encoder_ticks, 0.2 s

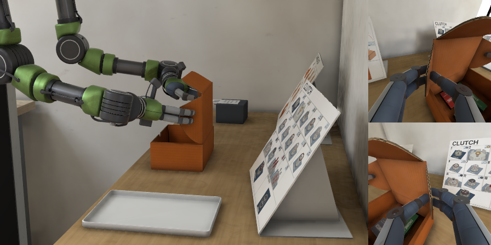R joints 12 2 79 79 -84 -1, 599 -125 1046, 82 52 -24, 54 -84 4, 0, tips 0 -7 143, 12 7 146, -12 7 146. L joints 12 -1 83 79 -80 0, 592 130 1047, 85 -47 -24, -49 -87 -4, 0, tips 0 7 143, 12 -8 147, -12 -8 145. Torso joints 824. Base. Camera 904 -1536 1367, -21 95 -23, 98 22 -1
2185,2070,2948,2944,1094,2042,0,0,-7,143,12,7,146,-12,7,146,2184,2035,2987,2951,1134,2051,0,0,7,143,12,-8,147,-12,-8,145,824,0,0,2048

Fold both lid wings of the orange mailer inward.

2122,2006,2997,2992,1245,2029,0,0,1,139,12,-7,139,-12,-5,140,2113,1977,3027,2998,1296,2035,0,0,-3,139,12,6,140,-12,2,141,825,0,0,2048
